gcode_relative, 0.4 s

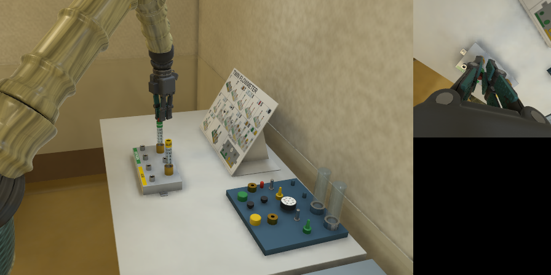R 818 86 181, 0 -1 -100, -16 -99 1, 11. Base. Camera -102 -822 743, 71 54 -45, 62 -78 3

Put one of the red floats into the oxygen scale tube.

G91 G1 X0.0 Y0.0 Z0.0 A0.0 B0.0 C0.0 S23.3
